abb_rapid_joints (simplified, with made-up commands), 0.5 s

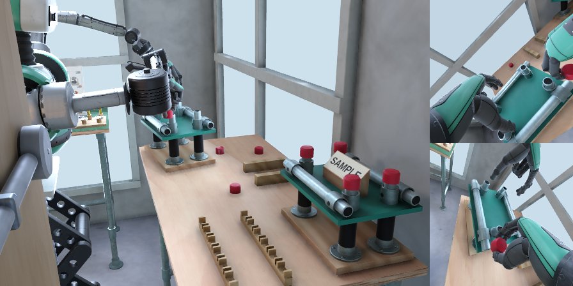R joints 98 8 -84 91 77 -64 29, 436 179 226, -1 -1 -100, 54 84 -1, 26, tips 15 25 124, 24 66 125, 5 66 125, -10 43 56, -22 42 51. L joints 8 133 -7 115 124 -35 9, 463 349 282, 0 1 -100, -99 16 0, 87, tips 15 4 124, 24 -98 125, 6 -98 125, -10 -41 66, -21 -39 59. Torso joints 292. Base. Camera 195 -1189 566, 27 91 -32, 95 -30 -3
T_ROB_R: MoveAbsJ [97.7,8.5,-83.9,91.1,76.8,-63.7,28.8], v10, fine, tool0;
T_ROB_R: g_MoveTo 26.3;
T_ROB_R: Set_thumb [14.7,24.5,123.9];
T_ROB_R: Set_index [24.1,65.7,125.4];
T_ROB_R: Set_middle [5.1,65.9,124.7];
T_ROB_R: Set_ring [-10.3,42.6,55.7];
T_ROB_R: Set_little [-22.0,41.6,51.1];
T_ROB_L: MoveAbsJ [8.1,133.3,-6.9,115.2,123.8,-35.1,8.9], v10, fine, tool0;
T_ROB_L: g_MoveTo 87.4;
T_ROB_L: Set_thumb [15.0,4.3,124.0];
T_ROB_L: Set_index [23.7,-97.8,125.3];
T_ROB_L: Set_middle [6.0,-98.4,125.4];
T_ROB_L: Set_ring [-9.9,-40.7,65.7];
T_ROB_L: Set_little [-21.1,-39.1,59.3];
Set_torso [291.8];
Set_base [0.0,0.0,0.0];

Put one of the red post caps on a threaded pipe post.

T_ROB_R: MoveAbsJ [96.2,-2.1,-81.5,70.7,89.5,-61.4,0.4], v200, fine, tool0;
T_ROB_R: g_MoveTo 10.8;
T_ROB_R: Set_thumb [19.8,64.5,106.9];
T_ROB_R: Set_index [20.6,45.0,117.4];
T_ROB_R: Set_middle [5.1,47.9,116.7];
T_ROB_R: Set_ring [-10.7,43.0,55.2];
T_ROB_R: Set_little [-21.6,41.5,51.1];
T_ROB_L: MoveAbsJ [7.7,133.4,-6.9,115.4,123.6,-34.6,9.1], v10, fine, tool0;
T_ROB_L: g_MoveTo 88.0;
T_ROB_L: Set_thumb [14.7,5.3,124.6];
T_ROB_L: Set_index [23.7,-98.1,125.2];
T_ROB_L: Set_middle [6.5,-98.8,125.4];
T_ROB_L: Set_little [-21.6,-39.1,59.5];
Set_torso [294.6];
Set_base [-0.1,-0.1,0.0];
